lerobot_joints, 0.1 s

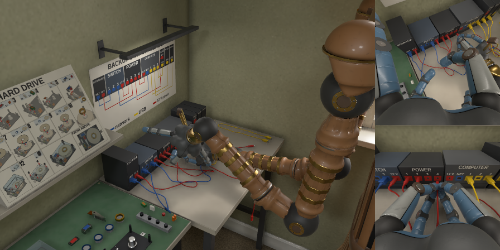R joints 83 -25 -75 86 45 -4 64, 775 -76 56, 98 -2 -20, -16 -71 -69, 0, tips 0 -10 179, 10 1 179, 0 10 180, -10 0 179. L joints 4 1 -3 128 21 -85 113, 665 145 223, 65 -36 -67, 8 -84 53, 25, tips 0 22 163, 144 0 159, -1 -22 163, -146 0 158. Torso joints 456. Base. Camera -12 1165 1011, 45 -74 -49, -85 -52 0
{"right_j1.pos": 82.9, "right_j2.pos": -25.3, "right_j3.pos": -75.0, "right_j4.pos": 85.7, "right_j5.pos": 45.0, "right_j6.pos": -3.6, "right_j7.pos": 64.3, "right_grip.pos": 0, "right_thumb_x.pos": 0.0, "right_thumb_y.pos": -9.9, "right_thumb_z.pos": 178.9, "right_index_x.pos": 10.0, "right_index_y.pos": 0.6, "right_index_z.pos": 179.3, "right_middle_x.pos": -0.3, "right_middle_y.pos": 9.7, "right_middle_z.pos": 179.6, "right_ring_x.pos": -10.1, "right_ring_y.pos": 0.4, "right_ring_z.pos": 179.1, "left_j1.pos": 3.7, "left_j2.pos": 1.1, "left_j3.pos": -3.1, "left_j4.pos": 127.7, "left_j5.pos": 21.5, "left_j6.pos": -84.8, "left_j7.pos": 112.8, "left_grip.pos": 13, "left_thumb_x.pos": 0.0, "left_thumb_y.pos": 22.2, "left_thumb_z.pos": 162.8, "left_index_x.pos": 144.4, "left_index_y.pos": -0.2, "left_index_z.pos": 159.0, "left_middle_x.pos": -0.5, "left_middle_y.pos": -22.3, "left_middle_z.pos": 162.5, "left_ring_x.pos": -145.6, "left_ring_y.pos": -0.2, "left_ring_z.pos": 157.6, "t1.pos": 456.1, "forward.pos": 0.0, "left.pos": 0.0, "turn_left.pos": 0.0}

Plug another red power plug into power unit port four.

{"right_j1.pos": 84.3, "right_j2.pos": -24.9, "right_j3.pos": -76.9, "right_j4.pos": 84.7, "right_j5.pos": 45.4, "right_j6.pos": -2.3, "right_j7.pos": 64.6, "right_grip.pos": 0, "right_thumb_x.pos": 0.0, "right_thumb_y.pos": 8.4, "right_thumb_z.pos": 167.5, "right_index_x.pos": -17.3, "right_index_y.pos": 0.5, "right_index_z.pos": 160.9, "right_middle_x.pos": -0.1, "right_middle_y.pos": -18.8, "right_middle_z.pos": 160.1, "right_ring_x.pos": 16.4, "right_ring_y.pos": 0.4, "right_ring_z.pos": 160.6, "left_j1.pos": 3.7, "left_j2.pos": 1.1, "left_j3.pos": -3.1, "left_j4.pos": 127.7, "left_j5.pos": 21.5, "left_j6.pos": -84.8, "left_j7.pos": 112.8, "left_grip.pos": 13, "left_thumb_x.pos": 0.0, "left_thumb_y.pos": 22.9, "left_thumb_z.pos": 162.8, "left_index_x.pos": 146.5, "left_index_y.pos": -0.3, "left_index_z.pos": 156.7, "left_middle_x.pos": -0.5, "left_middle_y.pos": -22.9, "left_middle_z.pos": 162.7, "left_ring_x.pos": -145.2, "left_ring_y.pos": -0.2, "left_ring_z.pos": 158.4, "t1.pos": 456.0, "forward.pos": 0.0, "left.pos": -0.1, "turn_left.pos": 0.0}
